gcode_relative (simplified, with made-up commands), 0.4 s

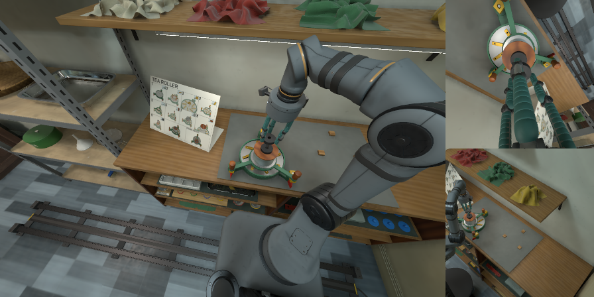R 426 68 226, 8 1 -100, -100 1 -8, 49. Base. Camera 12 182 675, 58 11 -81, 18 -98 0

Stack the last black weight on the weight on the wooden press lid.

G91 G1 X-0.5 Y-5.6 Z-10.3 A0.0 B0.0 C0.0 S38.7
